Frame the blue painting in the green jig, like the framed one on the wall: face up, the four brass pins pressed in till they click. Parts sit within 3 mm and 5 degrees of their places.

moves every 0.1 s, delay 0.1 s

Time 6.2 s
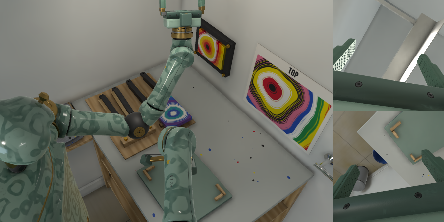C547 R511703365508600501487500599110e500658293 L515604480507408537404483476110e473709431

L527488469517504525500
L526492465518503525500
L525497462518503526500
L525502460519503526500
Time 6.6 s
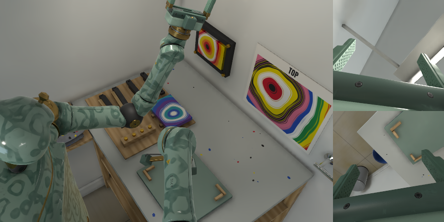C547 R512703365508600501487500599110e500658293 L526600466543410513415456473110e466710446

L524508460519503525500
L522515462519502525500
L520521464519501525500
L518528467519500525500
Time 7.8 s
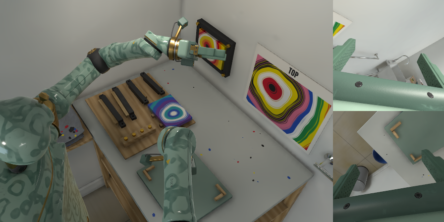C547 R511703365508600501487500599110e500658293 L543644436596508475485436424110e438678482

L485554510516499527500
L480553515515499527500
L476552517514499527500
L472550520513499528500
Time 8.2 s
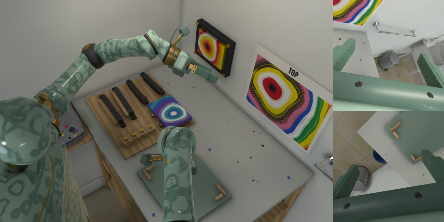C547 R511703365508600501487500599110e500658293 L535667442586548483508454411110e433675484

L468547521512500529500
L463544523511501529500
L459541524511502530500
L455536524510503530500
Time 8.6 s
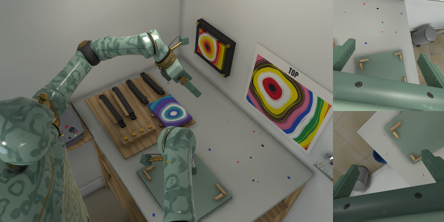C547 R511703365508600501487500599110e500658293 L520687452558581493521477405110e430673485

L454531523508503529500
L457523521507503527500
L462516519506504524500
Re500501500 L471510515504503518500e497490500
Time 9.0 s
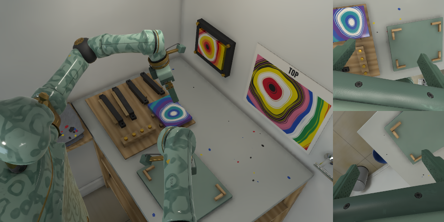C547 R511703365508600501487500599110e500658293 L503697461524597501520496402110e427671486

L480507511502502513500
L490503505501501507500
L497501501
hold
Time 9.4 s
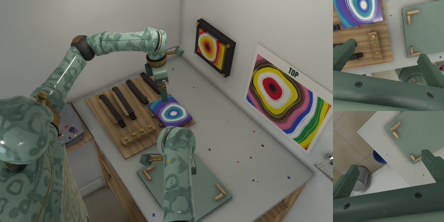C547 R511703365508600501487500599110e500658293 L497699464512599502518500402110e426669486

hold
hold
hold
B499499504
B494497516
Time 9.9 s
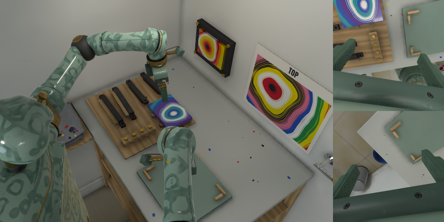C547 R511703365508600501486500599110e500658293 L497699464512599502518500402110e426669486

B488494532
B483491547
B479488560
B476486567
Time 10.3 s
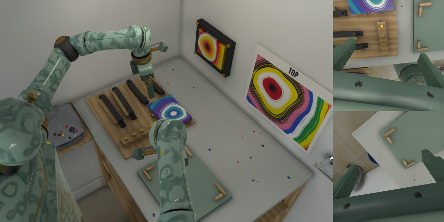C547 R503703375508600502474500597110e501658302 L476699471512599504531500405110e403669483

B475486570
B475486568
B478488562
B482490550
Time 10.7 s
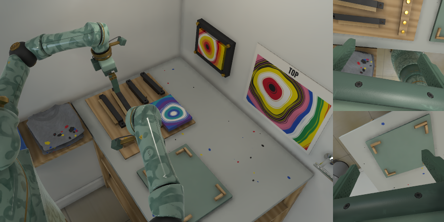C547 R487703386507600503455500590110e500658315 L441699475511599506549500413110e368669473

B487493536
B493496519
hold
hold
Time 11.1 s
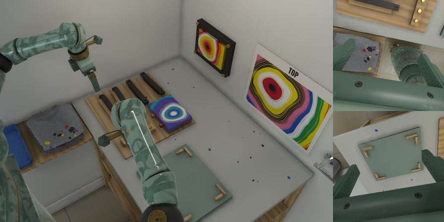C547 R481703389507600504449500586110e499658319 L430699475510599507555500416110e356669468

hold
hold
hold
hold
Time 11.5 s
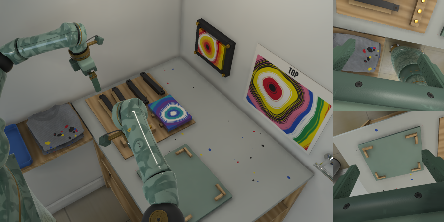C547 R481703389507600504449500586110e499658319 L430699475510599507555500416110e356669468

hold
R500501500 L500501500
R500506500e499496498 L500506500e500506501
R500515500e498495498 L500515500e501513502
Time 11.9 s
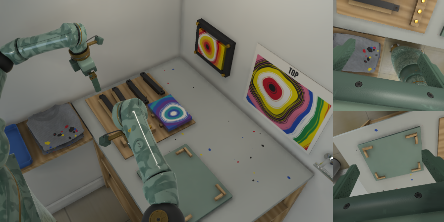C547 R481704390507600504449500586110e499657319 L430700475510599507555500416110e356670468

R500522500e500502498 L500522500e500522503
R501524500e501507500 L501524500e500523503
R500522499e501507500 L500523500e500520503
R499517498e500506500 L499517499e500518502
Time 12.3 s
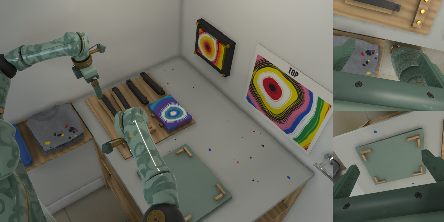C547 R482714390507600504449500586110e499659318 L431711476510599507555500416110e356679469

R498509499e499503500 L498508498e500514502
R499502499e498499501
R499498499
hold
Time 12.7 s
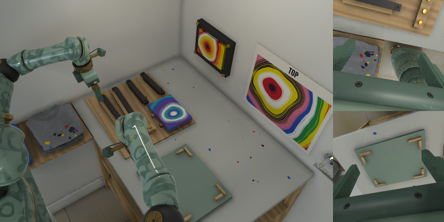C547 R481716390507600504450500586110e499660318 L430713475510599507555500416110e356682470

hold
hold
B501500500
B503500499
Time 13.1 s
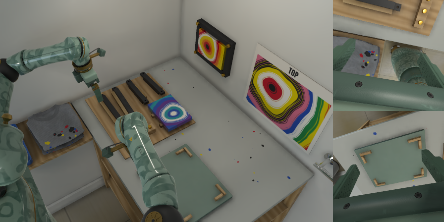C547 R481716390507600504449500586110e499660318 L430713475510599507555500416110e356682470

B506500498
B509500497
B513500496
B515500495
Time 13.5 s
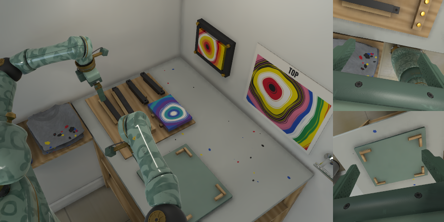C547 R485716391507600504450500587110e502660319 L434713477510599507554500416110e360682472

B518500495
B520500494
B522499493
R500500500 B523499492
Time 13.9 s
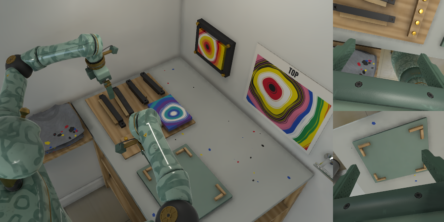C547 R493716393507600504452500588110e508660321 L444713480510599507553500415110e370682477

B525500492
B526500492
B527499492
B527499492
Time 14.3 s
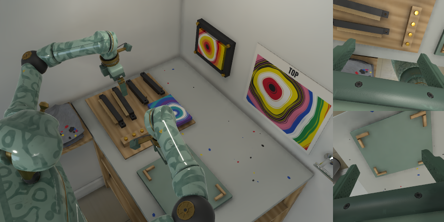C547 R504716397507600504454500589110e518660324 L457713485511599506550500414110e383682483

B526500492
B526500492
B525500492
B524499493
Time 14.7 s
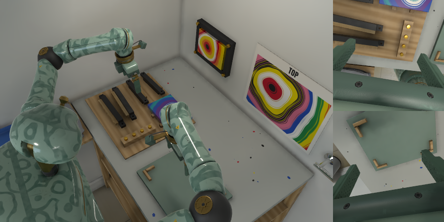C547 R514716400507600503456500590110e527660327 L470713489511599506548500413110e395682489

B522499493
B520500494
B518500494
B516500495
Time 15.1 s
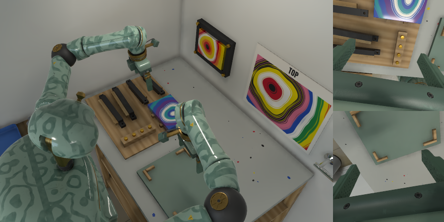C547 R523716402507600503458500591110e534660329 L480713492511599506547500412110e406682493

B512500496
B509500497
B507500498
hold
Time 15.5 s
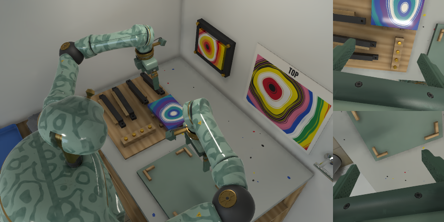C547 R527716403507600503459500591110e538660330 L485713493511599506546500411110e411682495

hold
hold
hold
hold
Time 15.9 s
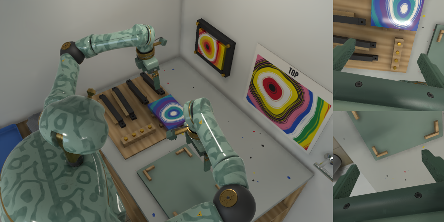C547 R527716403507600503459500591110e538660330 L485713493511599506546500411110e411682495

hold
hold
hold
R500499499500501500500 L498500499500501500460
R502500497500504500500 L497502500500503500460
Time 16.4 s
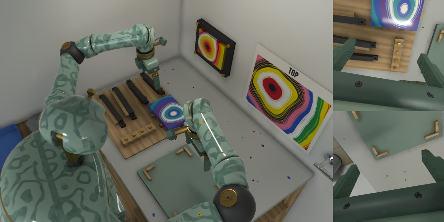C547 R528716403507600503459500591110e538660330 L485713493511599506546500411110e411682495

R507500493500510500500 L493507500500507500460
R511500489500517500500 L488513500500511499475
R517499484500525501500 L482518500500516499500
R521499480499532501500 L478522500500521499500
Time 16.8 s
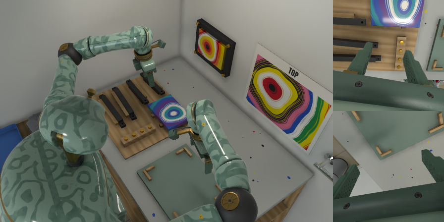C547 R531716400507600502476500597110e539660326 L482717494512599505534500406052e405686495

R523499477499535501500 L476525500500523499500
R523499477500535501500 L475526500500524499500
R523500477500536501500 L475526500500524499500
R523500477500536501500 L475526500500524499500
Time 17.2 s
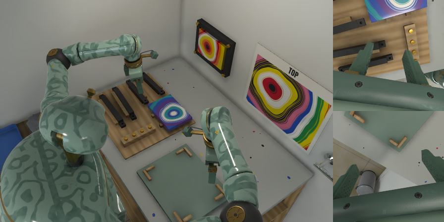C547 R541716390505600499527500596110e541662317 L472728494515599500501500400052e391691493

R524499478500536501500 L475526500499524499500
R524499478500536500500 L474526500499525499500
R524500478500537500500 L474527500500525499500
R523500478501536500500 L474526500499524499500
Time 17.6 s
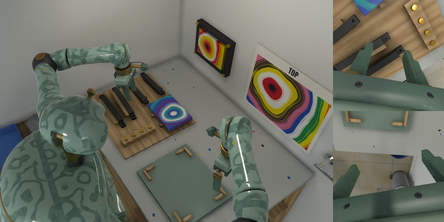C547 R551716380502600497573500568110e542664309 L461739494516599494466500406052e380692488

R524499478501536500500 L474526500499524499500
R524499478501536500500 L474526500499524499500
R523499479501535500500 L475525500499524499500
R522499480501533500500 L476523500499523499500e487503492
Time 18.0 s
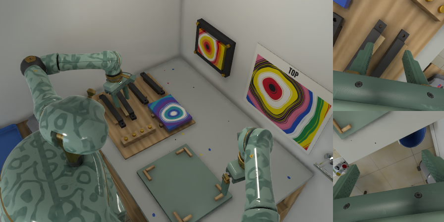C547 R563716370500600499599500515110e542666301 L449752495514598487432500426052e372691484

R519500483500528500500 L480520500499519499500
R514500487500522499500 L485515500500514499500
R508500492500513499500 L490509500500509500500
R504499496500506500500 L494504500500505500500
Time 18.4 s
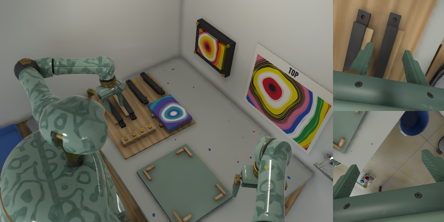C547 R569716364500600500598500482110e542667297 L443759495512598484418500443052e368692482

R502499498500502500500
hold
L500500500
hold
hold
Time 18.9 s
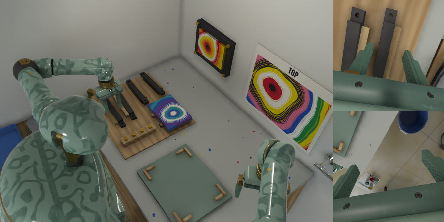C547 R570716364500600500598500480110e542667297 L442759495511598484417500444052e368692482

hold
L498510501
L497521501
L497526501
L499525500
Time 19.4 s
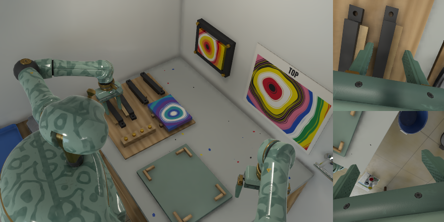C547 R570716364500600500598500480110e542667297 L441767495511598483417500444052e369692482

L499519500
L499512500
L499505500
hold
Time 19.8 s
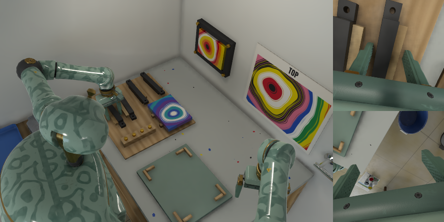C547 R570716364500600500598500480110e542667297 L441773496511598483417500444052e371693483

hold
L500500500500500500460
L500500500500500500460
L500500499500500500461
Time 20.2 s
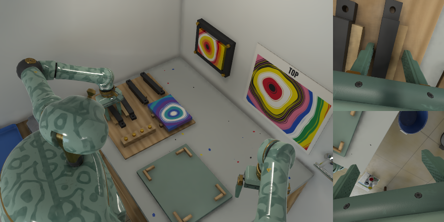C547 R570716364500600500598500480110e542667297 L441773496511598483417500444039e371693483

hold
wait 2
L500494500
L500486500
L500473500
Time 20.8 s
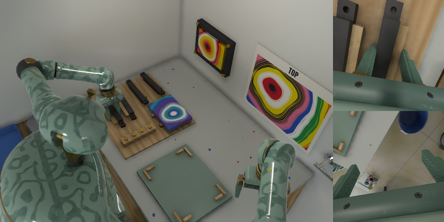C547 R570716364500600500598500480110e542667297 L441770496511598483417500444039e370692483

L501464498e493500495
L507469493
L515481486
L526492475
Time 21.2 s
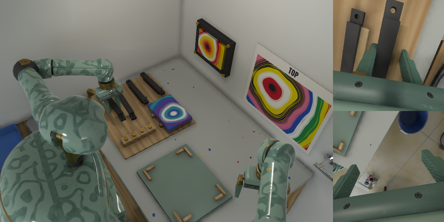C547 R569716364500600500598500480110e542667297 L444758493511598484417500444039e369692482

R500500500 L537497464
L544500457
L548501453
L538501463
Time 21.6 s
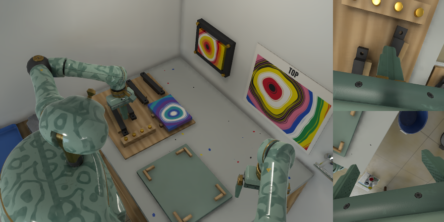C547 R570716364500600500598500480110e542667297 L462758475511598484417500444000e384694490

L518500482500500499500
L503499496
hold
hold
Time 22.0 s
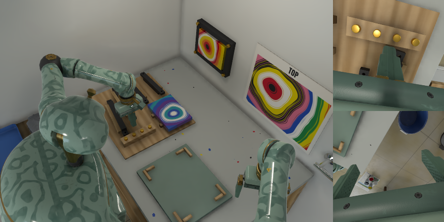C547 R569716364500600500598500480110e542667297 L466758471512598484417500444000e389695492

hold
L493500504500501500540
L483500511500503500540
L466500522500507500534
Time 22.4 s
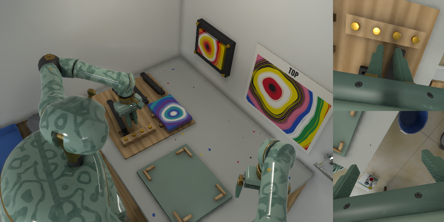C547 R570716364500600500598500480110e542667297 L463758473511598483416501446040e385694491

L455501529501509500500
L461501525501508500500
L475501516500505500500
L489501508
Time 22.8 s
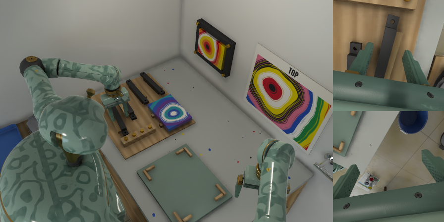C547 R569716364500600500598500480110e542667297 L448759483510598483411501455052e372691484

L496500502500501501500
hold
hold
L500510500
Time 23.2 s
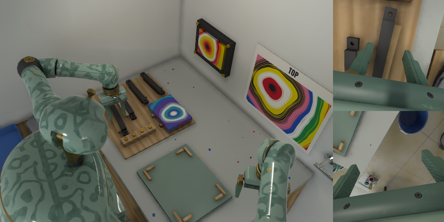C547 R570716364500600500598500480110e542667297 L447759484509598483410501456052e372691484

L500521501499500500500
L500527501
L500527501
L499521500
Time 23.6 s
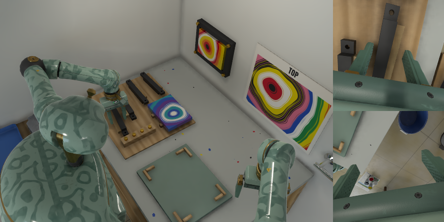C547 R570716364500600500598500480110e542667297 L447769484509598482410500456052e374692485

L499513499
hold
L500501500
hold
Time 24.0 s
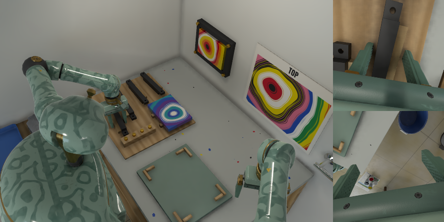C547 R570716364500600500598500480110e542667297 L447773484509598482410500456052e375693486

L500500500500500500460
L500500500500500500460
L499499500500500500460
L499499500500500500490
L500499499500500500490
